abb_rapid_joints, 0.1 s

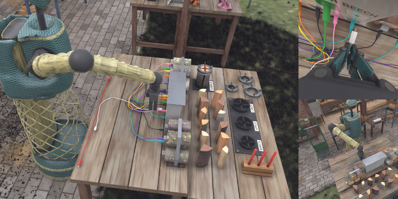R joints 133 36 27 99 -55 -57 38, 768 -318 135, -1 1 -100, -9 -100 -1, 5. Torso joints 634. Base. Camera 711 -1627 1405, 2 74 -68, 100 2 5
MoveAbsJ [133.2,36.4,27.0,98.9,-55.2,-57.1,37.9], vmax, fine, tool0;
g_MoveTo 4.9;
Set_torso [634.2];
Set_base [0.0,0.0,0.0];

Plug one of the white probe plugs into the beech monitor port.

MoveAbsJ [133.2,36.3,27.0,98.9,-55.2,-57.1,37.8], vmax, fine, tool0;
g_MoveTo 0.0;
Set_base [0.1,0.0,0.0];
